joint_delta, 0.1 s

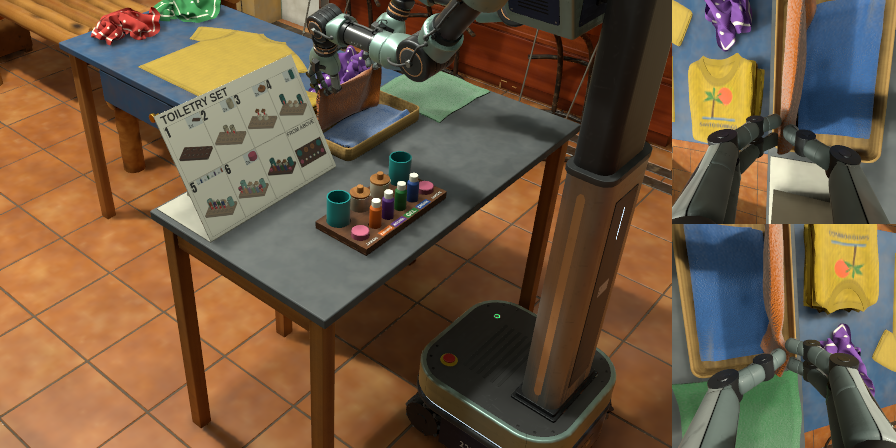R joints 30 -10 60 6 -74 0, 629 -95 143, 25 25 -93, 96 1 26, 0, tips 0 -6 142, 12 9 146, -12 9 145. L joints 29 -9 60 6 -74 1, 629 103 139, 26 -25 -93, -97 -1 -26, 2, tips 0 8 143, 12 -11 146, -12 -11 146. Torso joints 862. Base. Camera -670 1475 1117, 54 -59 -60, -73 -68 1

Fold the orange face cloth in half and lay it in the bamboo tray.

R505500508503490502500t500514493i500487494m500488494 L510501495501495502498t500486493i500515494m500514494 B500500500
